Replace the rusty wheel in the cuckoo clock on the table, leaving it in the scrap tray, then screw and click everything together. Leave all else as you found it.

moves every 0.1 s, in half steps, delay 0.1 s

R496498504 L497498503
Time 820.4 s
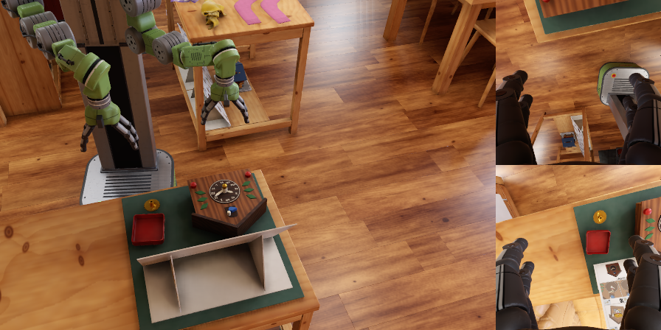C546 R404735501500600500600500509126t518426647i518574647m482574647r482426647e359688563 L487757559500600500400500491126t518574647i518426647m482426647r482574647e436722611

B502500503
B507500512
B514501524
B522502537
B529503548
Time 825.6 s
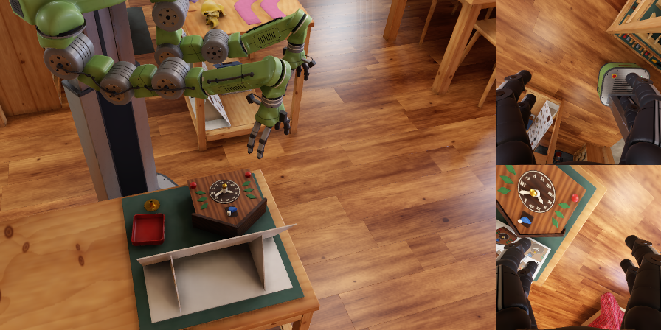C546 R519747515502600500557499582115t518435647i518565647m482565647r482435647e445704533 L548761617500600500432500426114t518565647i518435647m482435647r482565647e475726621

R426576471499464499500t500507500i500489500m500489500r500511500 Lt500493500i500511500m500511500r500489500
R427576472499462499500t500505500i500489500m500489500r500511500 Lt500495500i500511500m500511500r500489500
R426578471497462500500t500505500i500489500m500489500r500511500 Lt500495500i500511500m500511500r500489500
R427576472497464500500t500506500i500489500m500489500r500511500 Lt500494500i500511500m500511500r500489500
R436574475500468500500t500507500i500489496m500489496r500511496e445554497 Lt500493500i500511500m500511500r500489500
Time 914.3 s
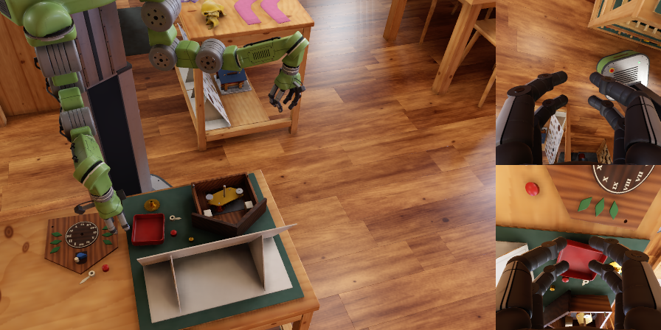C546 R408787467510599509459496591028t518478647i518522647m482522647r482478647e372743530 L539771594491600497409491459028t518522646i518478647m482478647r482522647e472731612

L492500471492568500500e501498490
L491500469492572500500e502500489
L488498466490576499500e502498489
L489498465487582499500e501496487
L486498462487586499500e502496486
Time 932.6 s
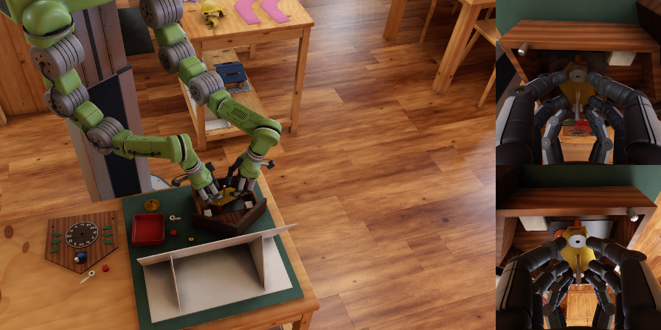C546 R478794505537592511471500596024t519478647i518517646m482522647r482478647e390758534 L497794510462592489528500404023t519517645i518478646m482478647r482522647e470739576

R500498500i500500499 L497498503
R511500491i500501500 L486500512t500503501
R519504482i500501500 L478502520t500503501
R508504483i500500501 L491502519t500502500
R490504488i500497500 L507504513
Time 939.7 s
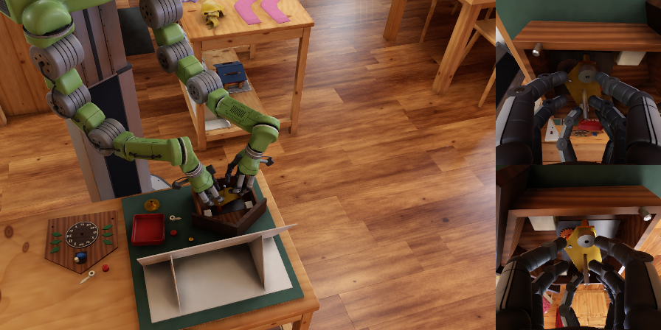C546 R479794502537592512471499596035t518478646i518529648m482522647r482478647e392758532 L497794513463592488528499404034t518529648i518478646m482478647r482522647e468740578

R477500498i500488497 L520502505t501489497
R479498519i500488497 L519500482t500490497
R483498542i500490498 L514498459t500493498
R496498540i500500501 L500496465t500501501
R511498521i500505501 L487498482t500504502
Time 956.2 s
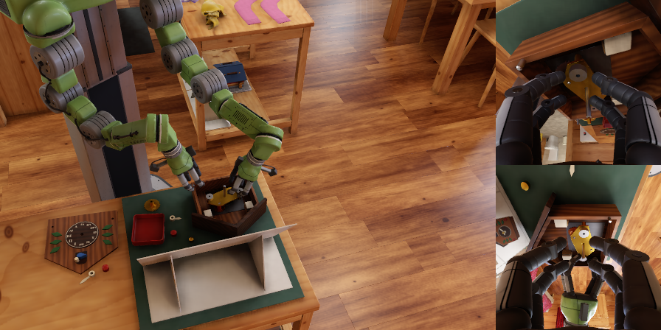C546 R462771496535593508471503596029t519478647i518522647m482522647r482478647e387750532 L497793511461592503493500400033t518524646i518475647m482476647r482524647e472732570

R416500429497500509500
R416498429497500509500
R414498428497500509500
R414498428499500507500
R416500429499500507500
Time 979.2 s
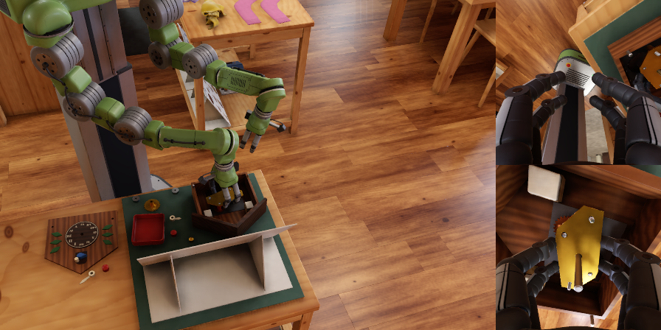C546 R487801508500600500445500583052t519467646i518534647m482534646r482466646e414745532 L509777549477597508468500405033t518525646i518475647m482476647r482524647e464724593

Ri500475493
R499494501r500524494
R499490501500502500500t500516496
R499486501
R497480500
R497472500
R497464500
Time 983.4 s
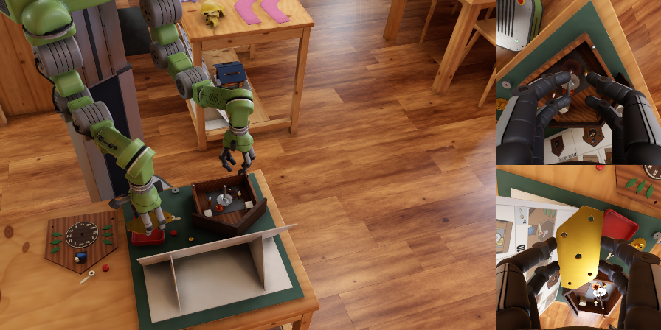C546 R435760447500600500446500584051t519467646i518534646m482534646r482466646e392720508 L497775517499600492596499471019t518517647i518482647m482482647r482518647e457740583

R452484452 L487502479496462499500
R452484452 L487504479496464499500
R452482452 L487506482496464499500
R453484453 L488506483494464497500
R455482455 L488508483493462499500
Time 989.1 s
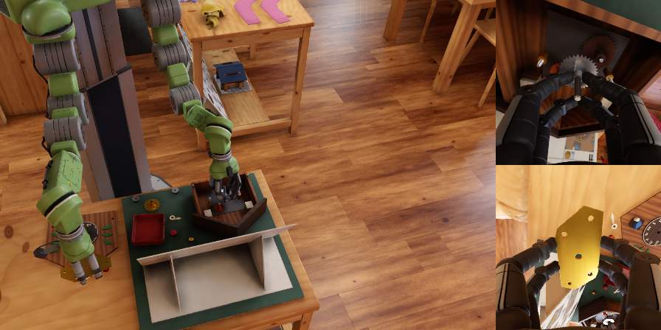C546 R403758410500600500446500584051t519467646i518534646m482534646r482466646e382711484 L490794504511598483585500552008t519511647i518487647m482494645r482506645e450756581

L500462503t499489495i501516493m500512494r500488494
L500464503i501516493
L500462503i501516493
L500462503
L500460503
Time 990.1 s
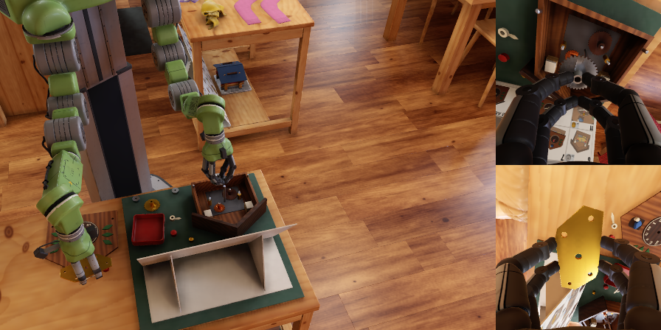C546 R403758410500600500446500584051t519467646i518534646m482534646r482466646e382711484 L481773503512598483582500557008t518511647i518487646m482494645r482505645e448748577

L395496492501482501500
L395500492500482500500
L397504493499482501500
L404516494499482501500
L423546497500486500500
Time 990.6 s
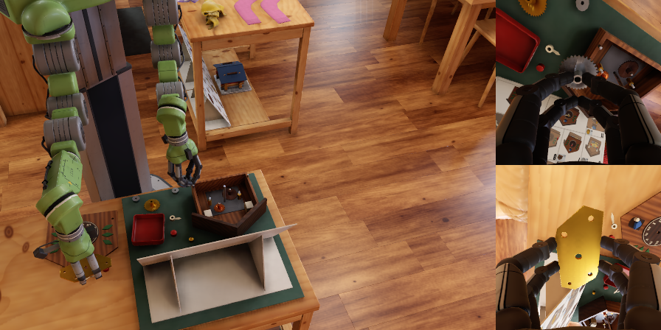C546 R403758410500600500446500584051t519467646i518534646m482534646r482466646e382711484 L454774500514598485572500570008t518511647i518487646m482494645r482505645e436750577

L449578499500492500500
L472596501499496501500
L487596502499498501500
L494584503
L497568503499500501500
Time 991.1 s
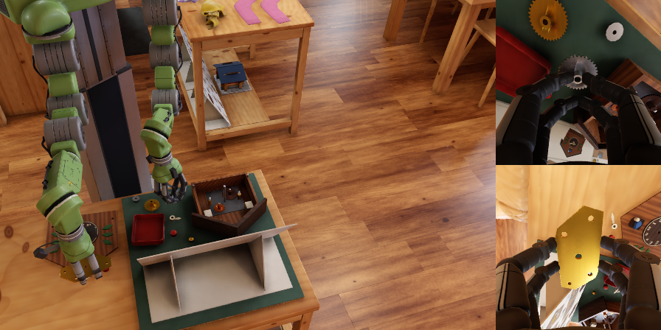C546 R403758410500600500446500584051t519467646i518534646m482534646r482466646e382711484 L446795499515598487569499573008t518511647i518487646m482494645r482505645e433759580

L500544503
L500524503
L500510503
hold
hold
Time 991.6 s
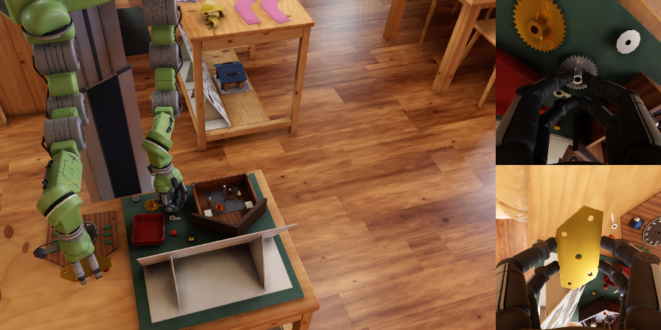C546 R403758410500600500446500584051t519467646i518534646m482534646r482466646e382711484 L446804499515598486569500573008t518511647i518487646m482494645r482505645e433763583

L502500504t501492497i500512496m500509496r500491496
Lt500497499i500504499m500503499r500497499
Lt500501500i500499500m500499500r500501500
L500498503t500501500i500499500m500499500r500501500
Lt500502500i500498500m500498500r500502500
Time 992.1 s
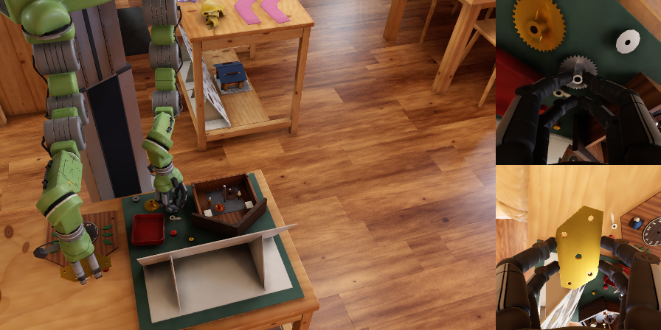C546 R403758410500600500446500584051t519467646i518534646m482534646r482466646e382711484 L446804499514598486569500573011t518512647i518485647m482493646r482507646e433763583

L500494503t500502500i500498500m500498500r500502500
L500478503t500505500i500495500m500493500r500507500
L502458504500498500500m500492501r500508501
L513442507503488497500i500498500r500507501
L529438510505476494500i500501500m500496501
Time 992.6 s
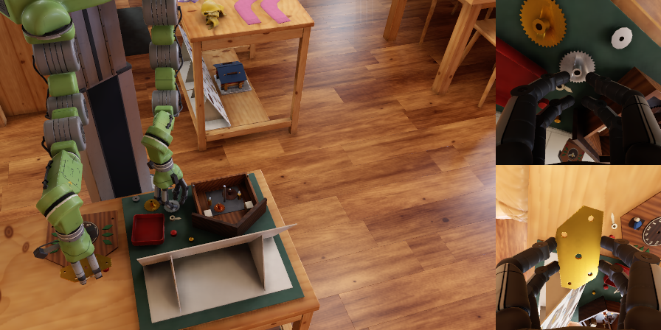C546 R403758410500600500446500584051t519467646i518534646m482534646r482466646e382711484 L447797500515598487566499575021t518517647i518481647m482485646r482514646e433761581

L540448513507468493500i500502500r500503500
L546462516507464493500
L549472516507462490500m500499500r500501500
L547478517507462490500
L546480518505462489500
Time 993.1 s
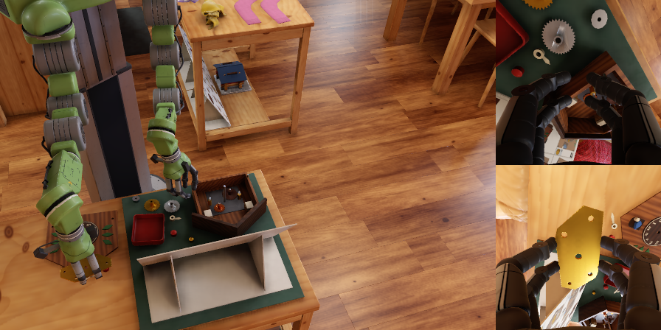C546 R403758410500600500446500584051t519467646i518534646m482534646r482466646e382711484 L459787504524597499539491592019t518517647i518482647m482483647r482517646e436754576

L544480517504462487500
L544480517504462484500
L544478517504462484500
L546478518504464484500
L543478519501464484500
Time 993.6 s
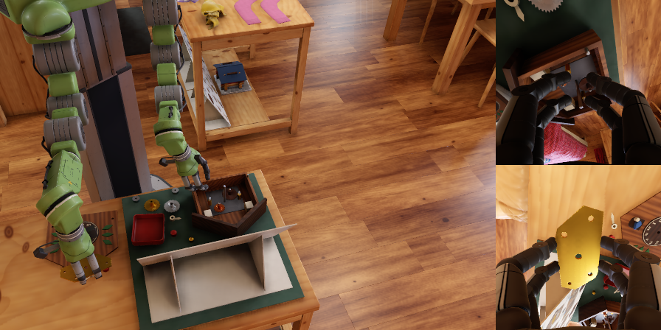C546 R403758410500600500446500584051t519467646i518534646m482534646r482466646e382711484 L471782508534593513505484599019t518517647i518483647m482483647r482517647e438748573

L543480519501464482500
L543480519499466480500
L542478517499466480500
L542478517498466479500
L540480519498466479500
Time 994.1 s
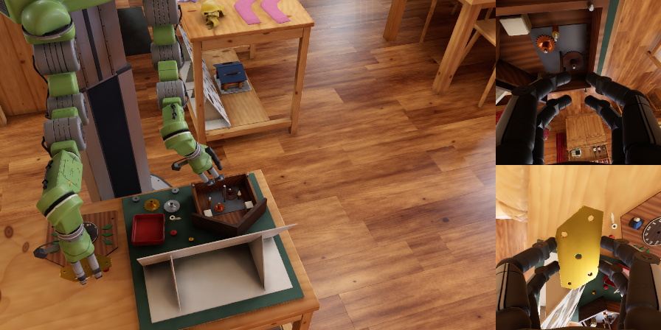C546 R403758410500600500446500584051t519467646i518534646m482534646r482466646e382711484 L483777513543586526471487595019t518517647i518483647m482483647r482517647e441742570

L540482519496468477500
L539486517495468476500
L537494516495470476500
L533514515497476480500
L523528511497484486500
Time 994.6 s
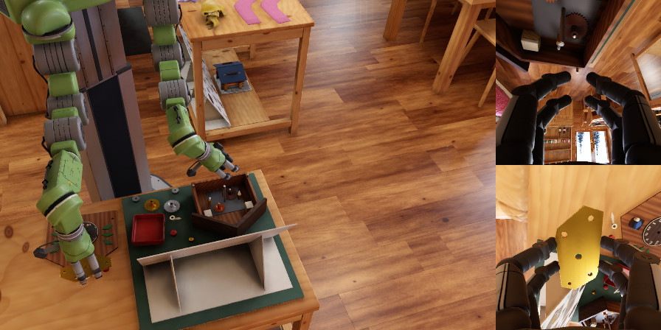C546 R403758410500600500446500584051t519467646i518534646m482534646r482466646e382711484 L492774516551578536446497584019t518517647i518483647m482483647r482517647e443741568

L512522508498492493500
hold
L499498504499500499500
Le499456501
hold
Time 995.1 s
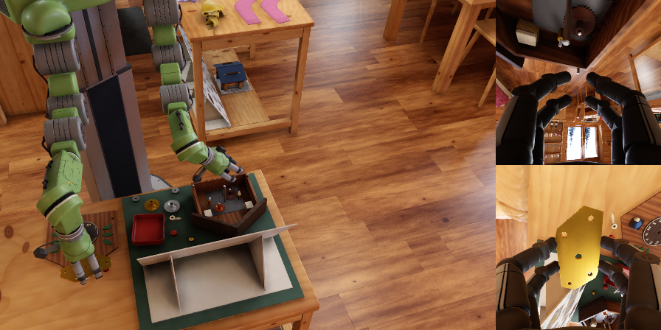C546 R403758410500600500446500584051t519467646i518534646m482534646r482466646e382711484 L494778517553576538441500581019t518517647i518483647m482483647r482517647e443744568

Le500454500
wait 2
L497514503
L496530504e501510499
L496542504
L499548504
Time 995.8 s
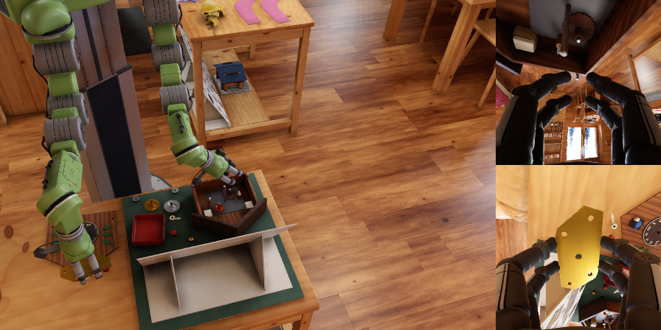C546 R403758410500600500446500584051t519467646i518534646m482534646r482466646e382711484 L494784517552576538441500581019t518517647i518483647m482483647r482517647e443747568

L500552503
L500552503
L500548503
L499542504
L499528504499500501500
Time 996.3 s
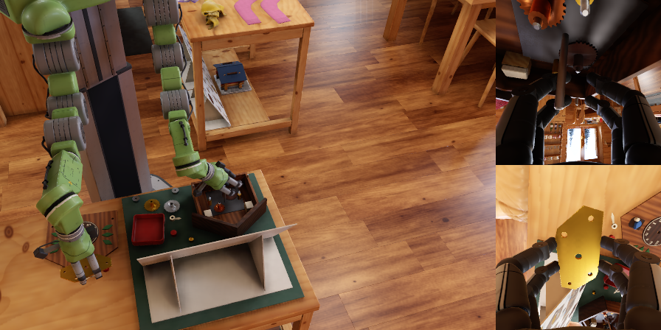C546 R403758410500600500446500584051t519467646i518534646m482534646r482466646e382711484 L494797517552576538441500581019t518517647i518483647m482483647r482517647e443752569

L499518504
hold
hold
hold
hold
Lt500494500i500505500m500505500r500495500
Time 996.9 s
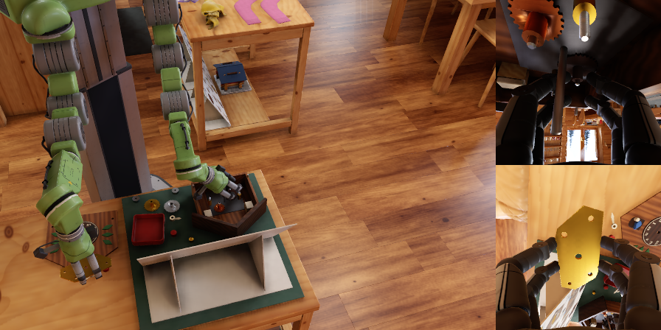C546 R403758410500600500446500584051t519467646i518534646m482534646r482466646e382711484 L494800517552576538441500581019t518517647i518483647m482483647r482517647e443752569

hold
Lt500494500i500505500m500505500r500495500
Lt501494500i500501500m500506500r500495500
Lt501499499m500505500r500495500
Lm500506500r500495500
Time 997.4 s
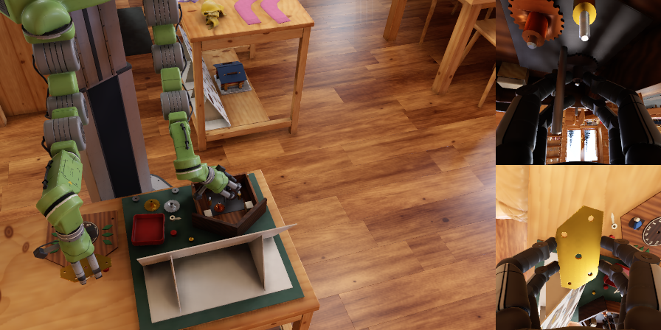C546 R403758410500600500446500584051t519467646i518534646m482534646r482466646e382711484 L494800517552577538441500581010t518511648i518485647m482489647r482511647e443752569

Lm500506500r500495500
Lt500497499i500504498m500502499r500498499
Lt500493498i500510496m500507496r500493496
Lt500489496i500515494m500512493r500488493
L500490503t500488495i500516493m500513493r500487493
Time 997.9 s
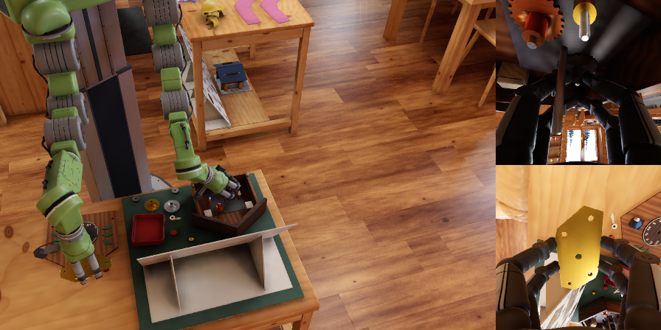C546 R403758410500600500446500584051t519467646i518534646m482534646r482466646e382711484 L494800517552577538441500581009t519510646i518486647m482494646r482506646e443752569

L500478503
L500466503
L499462504
L499460504
L500460503
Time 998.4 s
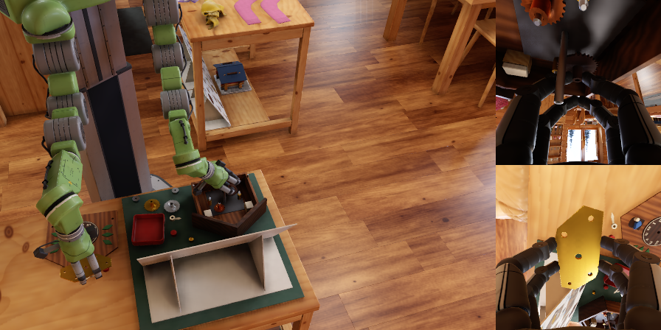C546 R403758410500600500446500584051t519467646i518534646m482534646r482466646e382711484 L494793517552577538441500581008t519510646i518486646m482495645r482506645e443751569

L500460503
L500460503
L500460503
L499462504
L499462504
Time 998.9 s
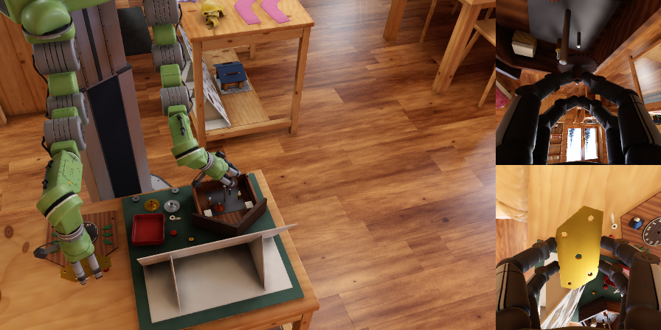C546 R403758410500600500446500584051t519467646i518534646m482534646r482466646e382711484 L494783517552577538441500581008t519510646i518486646m482495645r482506645e443747568

L500460503
L494458500500504503500
L484454493500512506500
L470460485499520510500
L460476479499528513500
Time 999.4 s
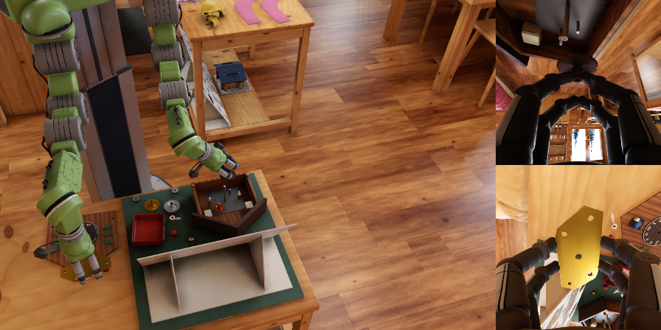C546 R403758410500600500446500584051t519467646i518534646m482534646r482466646e382711484 L491772515552579533448498585008t519510646i518486646m482495645r482506645e442740568

L453494475498532514500
L452504472498534514500
L452510472496536513500
L452512472498538511500
L451512473496538510500
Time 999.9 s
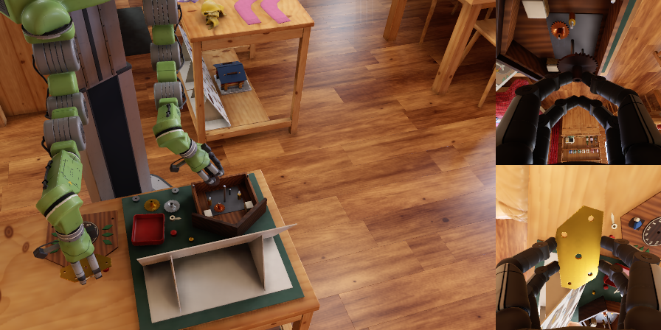C546 R403759410500600500446500584051t519467646i518534646m482534646r482466646e382711484 L478773506550585515478496597008t519510646i518486646m482495645r482506645e437744570

L451510473495536509500
L451512473496536507500
L450512472495538506500
L448512470494538503500
L448510473494538503500
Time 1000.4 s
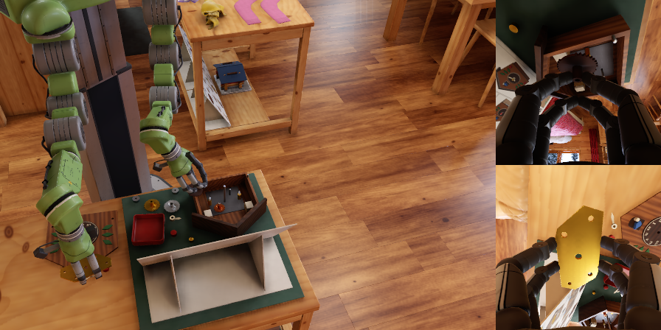C546 R403758410500600500446500584051t519467646i518534646m482534646r482466646e382711484 L465777497547588495512499599008t519510646i518486646m482495645r482506645e433750572

L448510473496538502500
L448510473494538500500
L447510472493538499500
L448512473493538496500
L448512473491538495500
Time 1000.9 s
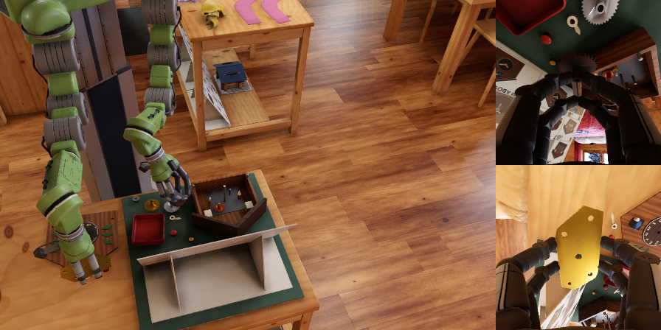C546 R403758410500600500446500584051t519467646i518534646m482534646r482466646e382711484 L452780488543587476545503589008t519510646i518486646m482495645r482506645e428755575

L447510475493538493500
L447512475491536492500
L447514475491536492500
L444518475491536489500
L445524473490536488500
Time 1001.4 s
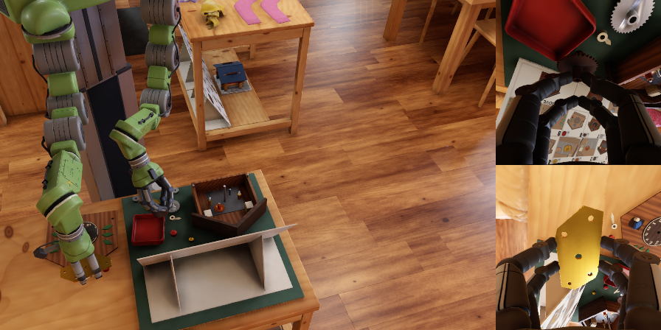C546 R403758410500600500446500584051t519467646i518534646m482534646r482466646e382711484 L439784480539582459569503572008t519510646i518486646m482495645r482506645e425758578

L453534477491532489500
L466542487494522492500
L480536495496514493500
L493518499497506497500
hold
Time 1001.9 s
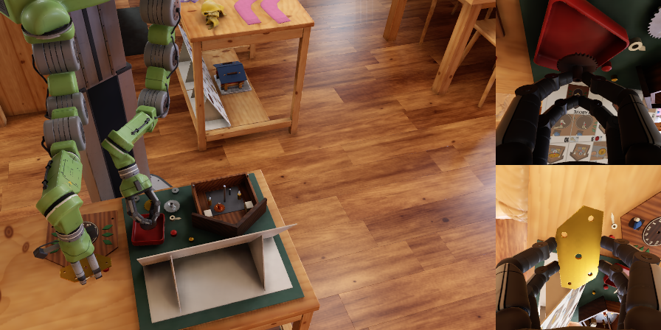C546 R403758410500600500446500584051t519467646i518534646m482534646r482466646e382711484 L430793475536577447583499556008t519510646i518486646m482495645r482506645e422761582

Lt499489495i501515494
hold
hold
hold
hold
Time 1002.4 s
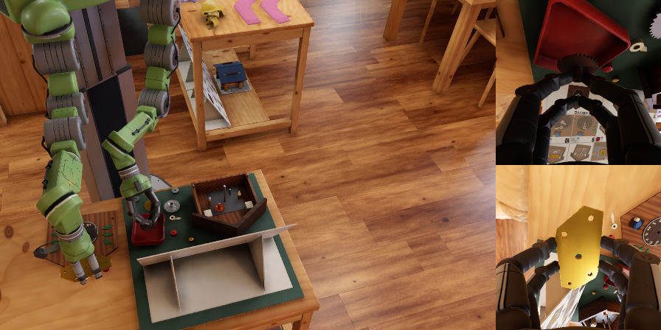C546 R403758410500600500446500584051t519467646i518534646m482534646r482466646e382711484 L430793475536577447583500556008t518510646i518486646m482495645r482506645e422762582

hold
L496510507e500514500
L492524509
L493532507
L497528503
L499526504
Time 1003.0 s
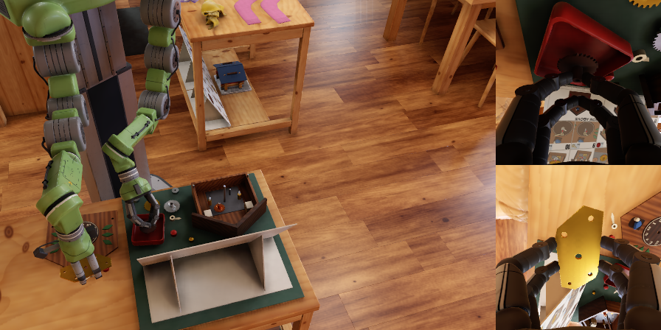C546 R403758410500600500446500584051t519467646i518534646m482534646r482466646e382712484 L429799475536577447583500556008t518510646i518486646m482495645r482506645e422764583

L500516503
L500506503
hold
hold
L500500503t500494497i500508497m500506497r500494497
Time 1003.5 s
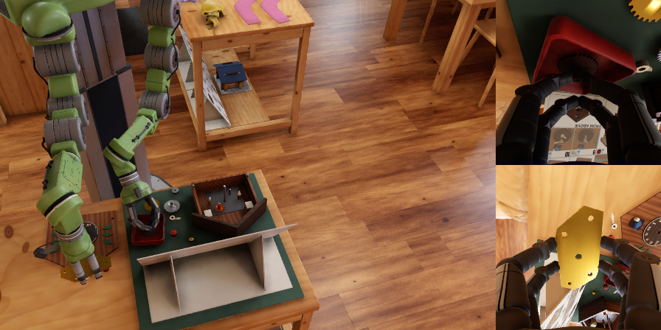C546 R403758410500600500446500584051t519467646i518534646m482534646r482466646e382712484 L429801475536577447583500556008t518510646i518486646m482495645r482506645e422765584

Lt501500500i500501500m500501500r500499500
Lt500501500i500499500m500499500r500501500
L500496503t500502500i500498500m500498500r500502500
Lt500502500i500498500m500498500r500502500
L500492503t500502500i500497500m500497500r500503500
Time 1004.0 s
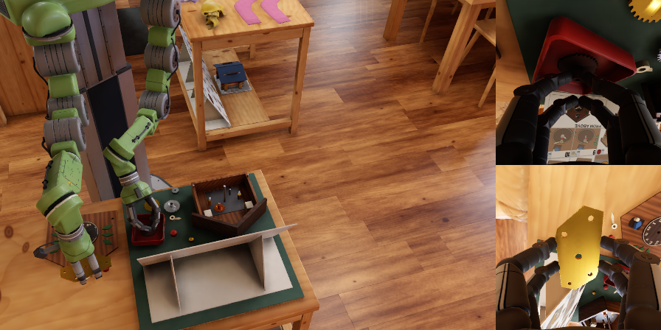C546 R403758410500600500446500584051t519467646i518534646m482534646r482466646e382712484 L429801475536577447583500556013t518513647i518484647m482492646r482508646e422765584

L500476503t500504500i500496500m500492500r500507500
L500460506i500498500m500492501r500507501
L500448514500494500500t500503500i500500499r500506501
L501446525501486501500i500502500m500496501
L498466542501476501500m500498500r500502500
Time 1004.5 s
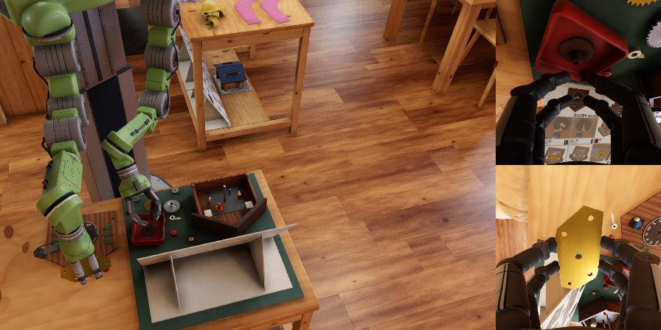C546 R403758410500600500446500584051t519467646i518534646m482534646r482466646e382712484 L429791478538577448580500559019t518517647i518482646m482484647r482516646e422763583

L499490559501466501500
L499504568501460501500r500501500
L499508568503460500500
L499510568500460497500
L498516567498460496500
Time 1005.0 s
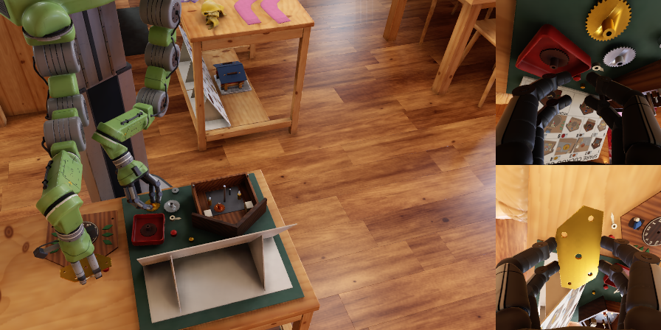C546 R403758410500600500446500584051t519467646i518534646m482534646r482466646e382712484 L429791492550578462560500580018t518517647i518483647m482483647r482517646e420764587

L497526552500470497500
L500534535500480497500
L499524518
L500508508500496500500
hold
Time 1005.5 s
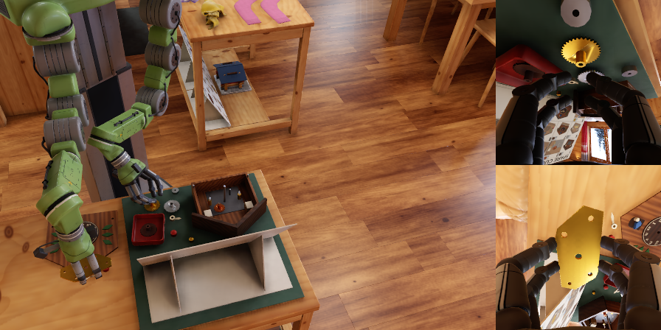C546 R403758410500600500446500584051t519467646i518534646m482534646r482466646e382712484 L428797502558576471544500590018t518517647i518483647m482483647r482517646e419766590

hold
hold
L497512506
L496524510
L498526511
L499518507
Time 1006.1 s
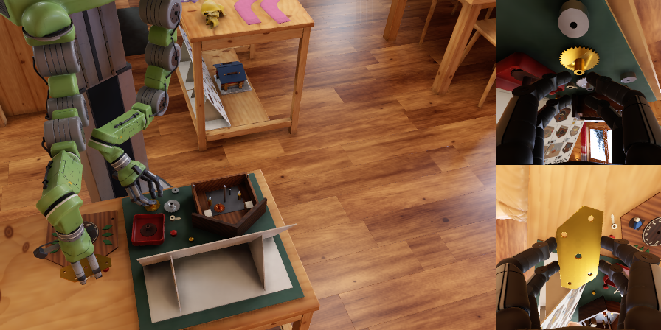C546 R403758410500600500446500584051t519467646i518534646m482534646r482466646e382712484 L428801503558576472544500590018t518517647i518483647m482483647r482517646e419767592

L500510503
hold
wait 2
Lt500494500i500505500m500505500r500496500
hold
Lt500494500i500506500m500505500r500495500
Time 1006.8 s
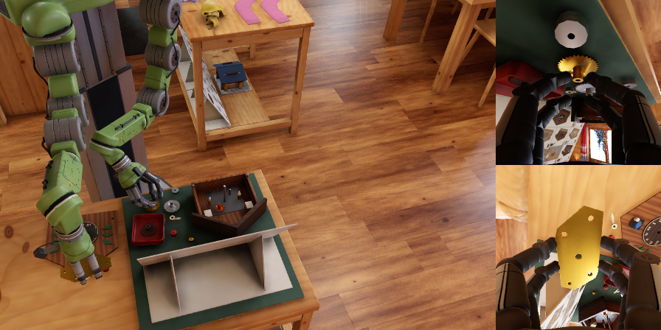C546 R403758410500600500446500584051t519467646i518534646m482534646r482466646e382712484 L428802503558576472544500590014t518514647i518485647m482485647r482516646e419767592

Lt500499500i500501500m500505500r500495500
Lm500505500r500495500
Lm500505500r500495500
Li500501499m500505500r500495500
Lm500505500r500495500
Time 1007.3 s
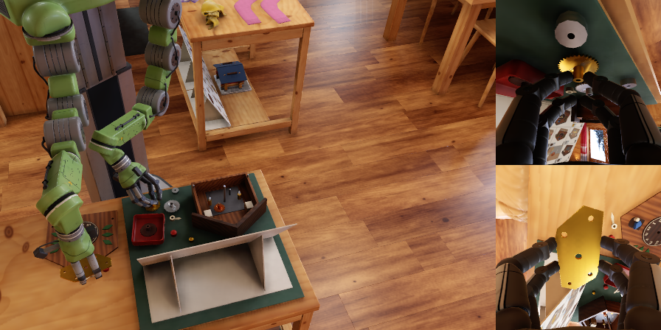C546 R403758410500600500446500584051t519467646i518534646m482534646r482466646e382712484 L428802503558576472544500590012t518513647i518485647m482492647r482509647e419767592

Lt500495498i500507498m500504498r500497498
Lt500491496i500512495m500509495r500492495
Lt500493497i500511496m500507496r500493496
Lt500493498
L500490503m500507497r500493497
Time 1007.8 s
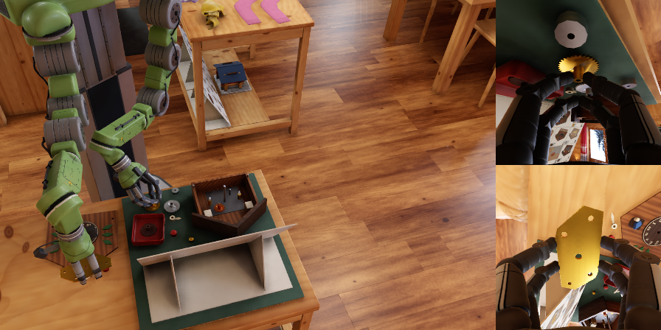C546 R403758410500600500446500584051t519467646i518534646m482534646r482466646e382712484 L428802503558576472544500590009t518512647i518487647m482495646r482507646e419767592

L500474503t500493497
L502448504t500492497r500492497
L503446503i500511496m500508496
L503468503500498500500i500512496m500509496
L500490503t500491496i500514495m500510495r500490495
